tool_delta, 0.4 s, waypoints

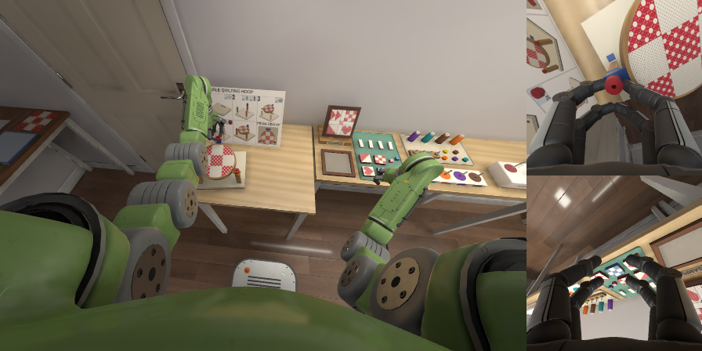R 534 670 360, 25 92 30, -77 0 64, 34, tips 18 -25 146, 18 25 146, -18 25 147, -18 -25 146. L -237 641 602, 0 100 1, -46 1 -89, 19, tips 18 17 146, 18 -18 146, -18 -6 142, -18 5 141. Base. Camera 1663, 0 86 51, 100 0 0

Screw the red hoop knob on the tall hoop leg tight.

R500500500500500500501t500500500i500501500m500498499r500502499 L508485500500500603485t500483492i500526488m500511494r500489495 B500500500
